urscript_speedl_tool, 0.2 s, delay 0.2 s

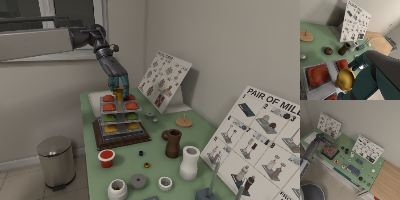R -112 261 683, 0 100 0, 75 0 -66, 66, tips 15 7 122, 23 88 123, 6 88 123, -9 31 76, -18 32 66. Base. Camera 452, 2 40 92, 100 -4 0

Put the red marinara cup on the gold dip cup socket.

speedl(in_tool([0.000, 0.000, -0.033, -0.01, 0.00, 0.04]), a=5)
rq_move(73)
set_thumb([0.000, 0.000, 0.000])
set_index([0.000, 0.000, 0.000])
set_middle([0.000, 0.000, 0.000])
set_ring([0.000, 0.000, 0.000])
set_little([0.000, 0.000, 0.000])
set_base([0.000, 0.000, 0.00])
